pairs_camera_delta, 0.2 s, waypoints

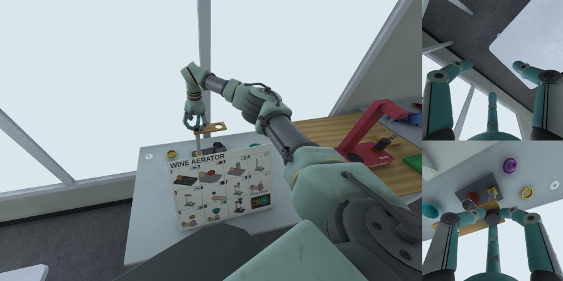R -66 -65 756, 0 72 69, -78 -44 45, 30, tips 0 -23 145, 19 11 145, -20 12 145. L -665 243 341, 0 71 70, -7 70 -71, 81, tips 0 48 146, 42 -24 147, -42 -25 147. Base. Head -29 44. Camera 690, 0 -72 -69

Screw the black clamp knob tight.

R: position x=-1 y=-1 z=-2 rotation rx=+0.0 ry=-21.6 rz=-20.8 grip=+13 thumb thumb_x=+0 thumb_y=-6 thumb_z=+1 index index_x=+6 index_y=+3 index_z=+1 middle middle_x=-6 middle_y=+3 middle_z=+1 | L: position x=+0 y=+0 z=+0 grip=+1 thumb thumb_x=+0 thumb_y=+0 thumb_z=+0 index index_x=+0 index_y=+0 index_z=+0 middle middle_x=+0 middle_y=+0 middle_z=+0 | base forward=+0 left=+0 turn_left=+0.0 | head pan=+0.2 tilt=+0.0
